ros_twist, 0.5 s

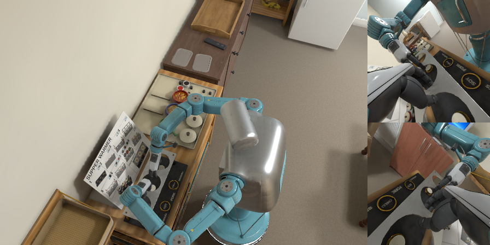R 498 184 111, 0 0 -100, -1 100 0, 21, tips 15 29 124, 24 65 125, 7 65 125. L 498 309 112, -1 0 -100, -1 100 0, 21, tips 14 -29 124, 23 -65 126, 6 -65 126. Base. Camera 167 802 1579, 17 -54 -82, -94 -34 3

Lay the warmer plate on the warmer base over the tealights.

right_twist: {linear: {x: -0.001, y: -0.001, z: -0.022}, angular: {x: 0.00, y: 0.00, z: 0.00}}
right_gripper: {position: 0.006}
right_thumb: {thumb_x: 0.000, thumb_y: 0.000, thumb_z: 0.000}
right_index: {index_x: 0.000, index_y: 0.000, index_z: 0.000}
right_middle: {middle_x: 0.000, middle_y: 0.000, middle_z: 0.000}
left_twist: {linear: {x: 0.000, y: 0.000, z: -0.021}, angular: {x: 0.00, y: 0.00, z: 0.00}}
left_gripper: {position: 0.006}
left_thumb: {thumb_x: 0.000, thumb_y: 0.000, thumb_z: 0.000}
left_index: {index_x: 0.000, index_y: 0.000, index_z: 0.000}
left_middle: {middle_x: 0.000, middle_y: 0.000, middle_z: 0.000}
cmd_vel: {linear: {x: 0.000, y: 0.000}, angular: {z: 0.000}}
